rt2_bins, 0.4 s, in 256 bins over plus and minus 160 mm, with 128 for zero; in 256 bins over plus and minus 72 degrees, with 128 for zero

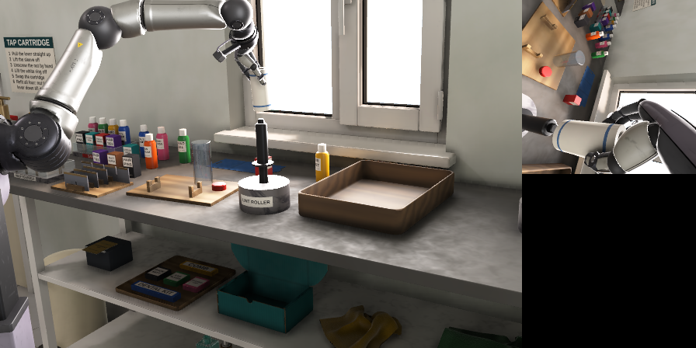R 312 -620 323, 14 -48 -86, 96 29 0, 39, tips 13 12 104, 18 63 105, 3 64 105, -11 58 103. Base. Camera -1156 -516 509, 96 -7 -28, -8 -100 -4

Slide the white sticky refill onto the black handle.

0 128 129 113 133 130 128 179 128 128 128 128 128 128 128 128 128 128 128 128 128 128 128
